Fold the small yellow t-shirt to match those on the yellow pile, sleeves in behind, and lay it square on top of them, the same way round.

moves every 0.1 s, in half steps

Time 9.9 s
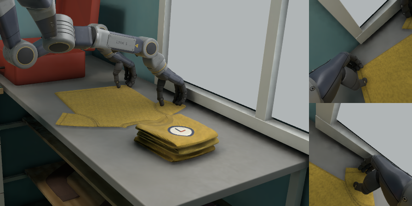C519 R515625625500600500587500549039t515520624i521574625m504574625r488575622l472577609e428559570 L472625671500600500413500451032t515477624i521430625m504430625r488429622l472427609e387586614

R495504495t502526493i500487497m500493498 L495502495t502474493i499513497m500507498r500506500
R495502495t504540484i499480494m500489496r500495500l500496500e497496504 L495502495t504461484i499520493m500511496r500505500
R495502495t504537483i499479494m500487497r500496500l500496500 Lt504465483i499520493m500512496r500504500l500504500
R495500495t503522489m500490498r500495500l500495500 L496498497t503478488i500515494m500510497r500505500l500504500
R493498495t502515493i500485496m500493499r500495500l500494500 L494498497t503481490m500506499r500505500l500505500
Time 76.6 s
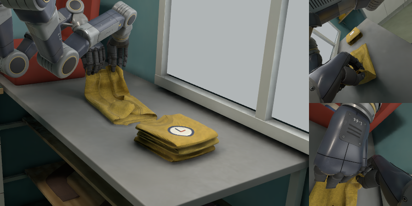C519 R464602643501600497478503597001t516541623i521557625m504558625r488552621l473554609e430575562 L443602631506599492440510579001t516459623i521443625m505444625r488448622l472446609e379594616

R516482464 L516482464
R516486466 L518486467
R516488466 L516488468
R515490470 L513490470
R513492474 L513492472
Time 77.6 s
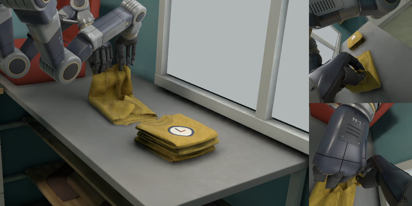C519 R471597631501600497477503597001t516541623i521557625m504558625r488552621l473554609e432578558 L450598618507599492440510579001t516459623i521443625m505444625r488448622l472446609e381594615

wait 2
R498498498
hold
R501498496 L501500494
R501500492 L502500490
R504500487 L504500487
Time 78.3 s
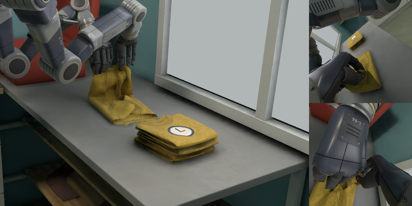C519 R471597630501600497477504597001t516541623i521557625m504558625r488552621l473554609e432579558 L451598618507599492440511579001t516459623i521443625m505444625r488448622l472446609e381594615

R507500481 L507500483
R512502478 L510502477
R515504472 L513502472
R516504468 L516504468
R516504466 L516506466
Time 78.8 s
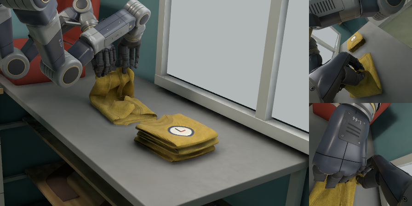C519 R475598624501600497477503597001t516541623i521557625m504558625r488552621l473554609e433580555 L454599612507599492440510579001t516459623i521443625m505444625r488448622l472446609e381594614

R516506464 L516508464
R519510463 L519508463
R519512463 L519510461
R519512461e502506488 L519512461
R521514459e502506488 L519514461
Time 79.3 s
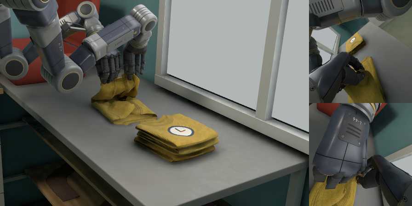C519 R480601614501600497477503597001t516541623i521557625m504558625r488552621l473554609e434583551 L459602602506599492440510579001t516459623i521443625m505444625r488448622l472446609e382594612

R521516461e504508487 L521516461
R519522461 L521520461
R519524461 L519524461
R519524463 L519526463
R518524465 L516526464
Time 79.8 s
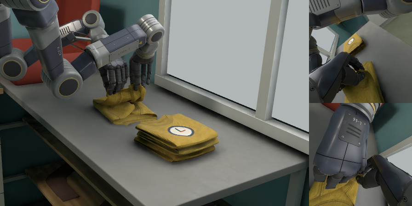C519 R486607604501600497477503597001t516541623i521557625m504558625r488552621l473554609e435586546 L466608592506599492440510579001t516459623i521443625m505444625r488448622l472446609e382595611

R516526468 L516524466
R515526470 L515524470
R515526472 L513526474
R513524474 L510524475
R510522479 L508522477
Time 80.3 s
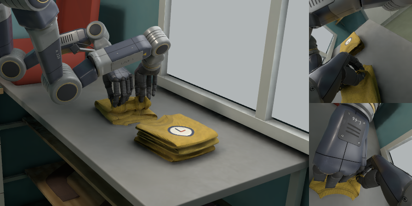C519 R490614597501600497477503597001t516541623i521557625m504558625r488552621l473554609e436588542 L470614585506599492440510579001t516459623i521443625m505444625r488448622l472446609e383595610

R507520481 L507520481
R505518485 L507518485
R504514489 L504514489
R503508492 L501508492
R501506494 L501506494
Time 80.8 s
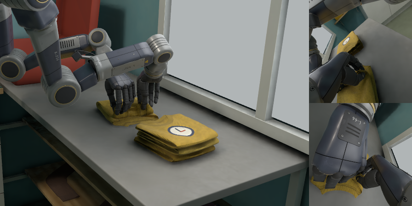C519 R493619593501600497477503597001t516541623i521557625m504558625r488552621l473554609e436589540 L472619580507599492440510579001t516459623i521443625m505444625r488448622l472446609e383595609

hold
R498500498
hold
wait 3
R498500502 L498500500
hold
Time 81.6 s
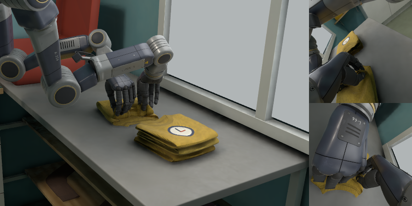C519 R493620593501600497477503597001t516541623i521557625m504558625r488552621l473554609e436589539 L472620580507599492440511579001t516459623i521443625m505444625r488448622l472446609e383595609

hold
hold
R498498498502500500500t500510496i499492497m500496498 L498500500502500502500t500491497i499507498m500503499r500499500l500499500
R499498496504500501500t500502499i500497499m500499499r499504501l500504500 L498500498504500503500t500498499i500503499m499499499r500495500l500495500
R501500494504498501500t499493501i500503500m500503500r500509500l500506500 L501500496t499507501i500497500m499495500r500492499l500492500
Rt499491501i500504500m500504500r500509500l499509500 L501500496502500500500t499508501i500496500m500495500r500492499
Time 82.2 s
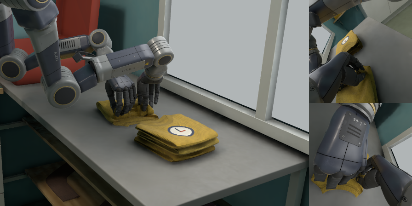C519 R493620592500600499476501597006t515538623i521558625m504559625r488558622l473558609e436589539 L472620580505600494440508579006t515462623i521442625m504441625r488443621l472441609e383595609

R501498496502498500500t499487501i500509500m500508500r500509500l500509500 L501500496502502502500t499513502i500491501m500491501r500491500l500491500
R501498494504498501500t500493501i500505500m500504500r500504500 L501498496504502503500t500507501i500495500m500496500
R503498492506496501500t500493500i500507500m500506500r500507500l501508500 L501498494506500503500t500507500i500493500m500494500r500493500l500492500
R504500491506496501500t500497500i500503500r500505500l500505500 L501498494506500503500t500502500i500498500m500498500r500496500l500496500
R504500491506496501500t500495500i500506500m500506500r500507500l500507500 L503500492506502503500t500506500i500494500m500494500r500494500l500494500
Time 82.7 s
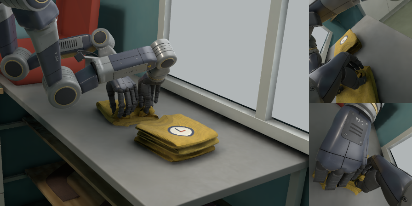C519 R494620591499600503474497596026t515527624i521567625m504567625r488568622l473570609e437589539 L473620579502600497440503580025t515473624i521433625m504433625r488433621l472431609e386594610

R506498491508494501500i500503500m500503500r500503500l500503500 L503500492506502503500t500504500i500497500m500496500r500496500
R506498491508494503500t500494500i500505500m500505500r500505500l500505500 L502500490507502505500t500506500i500494500m500494500r500494500l500494500
R506498491508494503500t500496500 L502498490507502505500t500503500i500497500m500497500r500497500l500497500
R507500493508494501500t500494500i500505500m500506500r500506500l500506500 L503498492507502505500t500506500i500494500m500495500r500495500l500495500
R507500493508494501500t500497500m500504500r500503500l500504500 L503500492507502505500t500504500i500497500
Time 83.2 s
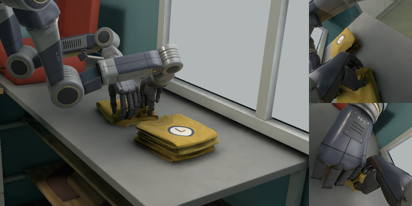C519 R496620589497599510468489594039t515520624i521574625m504574625r488575622l472577610e439589538 L474620577497600504442495581039t515480624i521426625m504426625r488426622l472424609e391592611

R507498495508494503500t500495500i500506500m500505500r500505500l500506500 L503500492508502503500t500506500i500494500m500494500r500494500l500494500
R509498495508494503500i500504500 L501500492508502503500
R509498497506496501500 L501498492506502503500i500497500
R506500499506496501500m500501500 L501498492506502503500
R506500499506496501500 L501500494506502503500
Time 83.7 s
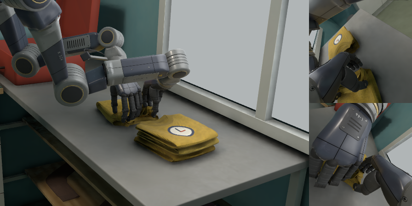C519 R498620589494598516464482592047t515516624i521578625m504578625r488579622l472581610e442588539 L475620575494599510444488582048t514484624i521422625m504421625r488421621l472419609e395591611

R506498499504496501500 L501500494504500503500
L501500496502500502500
R500500500502498500500
L498498500
hold
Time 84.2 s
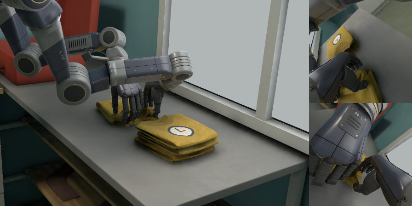C519 R499620589493598518462480591047t515516624i521578625m504578625r488579622l472581610e444587540 L475621575492599511444486582048t514484624i521422625m504421625r488421621l472419609e397590612

hold
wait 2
R498496500498500500500
R496492499
R494488501496500497500
R490486500494500497500
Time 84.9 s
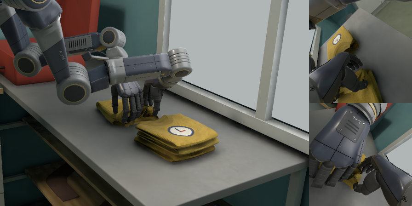C519 R499618589494599516462483591047t515516624i521578625m504578625r488579622l472581610e444587540 L475621575492599511444486582048t514484624i521422625m504421625r488421621l472419609e397590612

R487488502494500497500e492498509
R485492503492500497500
R481494507492500497500
R476498508492500497500
R478498508492500497500
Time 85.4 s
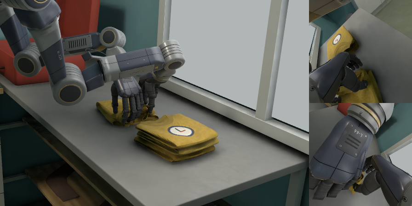C519 R495617590497599510462489592047t515516624i521578625m504578625r488579622l472581610e440588540 L475621575492599511444486582048t514484624i521422625m504421625r488421621l472419609e397590611

R484500507492500499500
R489508506492500499500
R493512505494500497500
R496510501496500497500
R498506500
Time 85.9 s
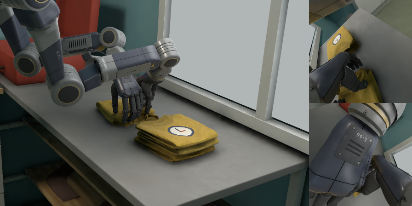C519 R493619591499600504462496592047t515516624i521578625m504578625r488579622l472581610e439588540 L475621575492599511444486582048t514484624i521422625m504421625r488421621l472419609e397590611

R498504498
R501502496
R505500495 L500500498
R509500494 L500502498
R512502492
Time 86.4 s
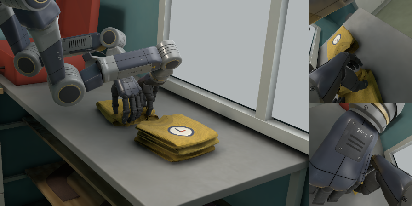C519 R494620590499600504462496592047t515516624i521578625m504578625r488579622l472581610e439588540 L475621574492599511444486582048t514484624i521422625m504421625r488421621l472419609e397590611

R512502492 L500502498
R512502490502500500500 L500502498
R512502490504500501500 L500502498
R514502490506500503500
R514502490508500503500 L500502500
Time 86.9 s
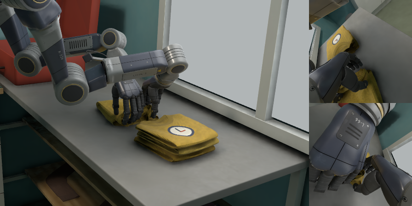C519 R498621587497600507462492592047t515516624i521578625m504578625r488579622l472581610e442587540 L476622574493599511444486582048t514484624i521422625m504421625r488421621l472419609e397590611

R512504492508500503500 L500502500
R509504494508500501500 L500500498
R507502495508500501500 L500500498
R503500496
R500500498
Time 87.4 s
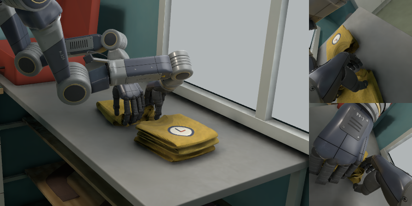C519 R501622586495599513462486591048t515516624i521578625m504578625r488579622l472581610e444587540 L476622574492599511444486582048t514484624i521422625m504421625r488421621l472419609e398590611

hold
hold
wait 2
R498500500502500500500 L498500500
R498502500 L498504500
R498506498502500500500 L498506500
